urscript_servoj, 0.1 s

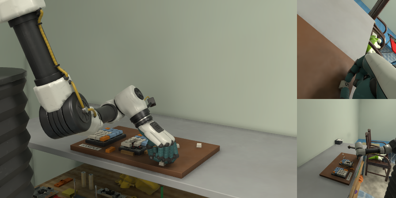R joints -1 18 84 -17 -93 105, 320 -463 22, 0 0 -100, -28 -96 0, 4, tips 17 32 107, 18 58 109, 6 43 72, -10 40 64, -21 40 58. Torso joints 447. Base. Camera -771 -684 485, 95 23 -22, 23 -97 -1
servoj([-0.0148, 0.3227, 1.4667, -0.3020, -1.6276, 1.8410])
rq_move(244)
set_thumb([0.017, 0.032, 0.107])
set_index([0.018, 0.058, 0.109])
set_middle([0.006, 0.043, 0.072])
set_ring([-0.010, 0.040, 0.064])
set_little([-0.021, 0.040, 0.058])
set_torso([0.447])
set_base([0.000, 0.000, 0.0000])

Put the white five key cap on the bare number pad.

servoj([-0.0152, 0.3235, 1.4762, -0.3017, -1.6311, 1.8313])
rq_move(247)
set_thumb([0.017, 0.032, 0.106])
set_index([0.018, 0.056, 0.108])
set_middle([0.006, 0.043, 0.073])
set_little([-0.021, 0.040, 0.057])
set_base([0.000, 0.000, -0.0002])
